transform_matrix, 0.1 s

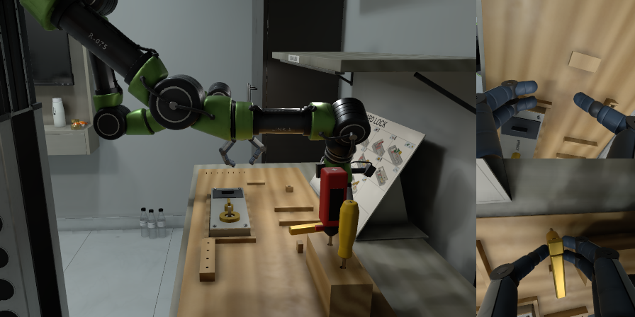R 704 -240 85, 2 -17 -98, 7 -98 17, 15, tips 0 -16 144, 12 16 146, -12 16 146. L 518 186 93, 0 0 -100, 99 16 0, 46, tips 0 32 129, 12 -31 131, -12 -31 131. Base. Camera 439 -1056 465, 5 96 -27, 100 -5 0
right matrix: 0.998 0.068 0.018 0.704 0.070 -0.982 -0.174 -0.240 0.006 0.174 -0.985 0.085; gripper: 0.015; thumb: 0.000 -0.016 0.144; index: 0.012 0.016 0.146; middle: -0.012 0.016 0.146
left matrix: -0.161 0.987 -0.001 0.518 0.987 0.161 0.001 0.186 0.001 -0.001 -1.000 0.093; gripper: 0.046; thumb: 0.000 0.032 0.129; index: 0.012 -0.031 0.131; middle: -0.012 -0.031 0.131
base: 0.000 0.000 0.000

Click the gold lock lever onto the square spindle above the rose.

right matrix: 0.998 0.060 0.013 0.655 0.061 -0.983 -0.174 -0.217 0.002 0.174 -0.985 0.106; gripper: 0.000; thumb: 0.000 0.017 0.124; index: 0.012 -0.012 0.132; middle: -0.012 -0.012 0.132
left matrix: -0.161 0.987 0.000 0.518 0.987 0.161 0.001 0.186 0.001 0.000 -1.000 0.093; thumb: 0.000 0.031 0.130
base: 0.000 0.000 0.001
